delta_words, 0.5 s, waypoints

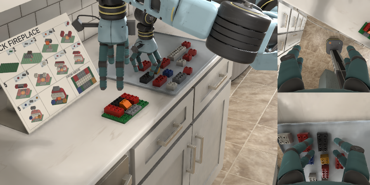R 19 760 1568, 0 100 0, -85 0 53, 51, tips 19 -34 131, 19 33 131, -19 34 131, -19 -33 131. L -60 452 924, 0 100 0, 8 0 100, 112, tips 19 66 131, 19 -66 131, -19 -66 131, -19 66 131. Base. Camera 1726, -1 48 88, 100 1 0

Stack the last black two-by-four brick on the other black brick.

R right 4 down 26 near 1 ccw 1 close 19t500510500i500491500m500490500r500510500 L right 0 B500500500
